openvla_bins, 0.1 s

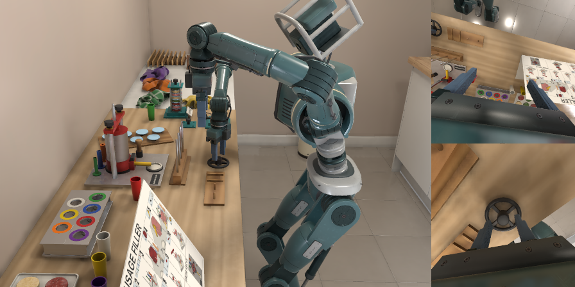R 12 43 1717, -1 90 44, 53 -37 76, 49. L -34 -80 1173, -1 90 43, -2 43 -90, 110. Base. Camera 826, 1 -90 -43

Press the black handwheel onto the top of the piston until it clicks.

128 131 130 128 128 128 113 128 128 128 128 128 128 255 128 128 128
